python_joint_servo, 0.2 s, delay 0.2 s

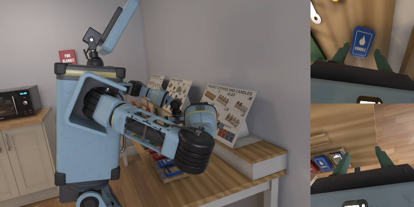R joints 70 51 -69 117 71 -95 61, 394 -241 944, 0 0 -100, 0 -100 0, 68. L joints 89 39 -105 74 88 -66 106, 526 293 845, -1 -1 -100, 93 -36 -1, 68. Torso joints 503. Base. Camera -12 -935 1386, 30 93 -23, 94 -33 -10
right.servo_j([1.220, 0.897, -1.197, 2.035, 1.246, -1.657, 1.060])
right.gripper.move(0.068)
left.servo_j([1.556, 0.679, -1.830, 1.291, 1.528, -1.158, 1.847])
left.gripper.move(0.068)
torso.move(0.503)
base.move(0.000, 0.000, 0.000)

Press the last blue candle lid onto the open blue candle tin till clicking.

left.servo_j([1.521, 0.673, -1.831, 1.268, 1.510, -1.124, 1.826])
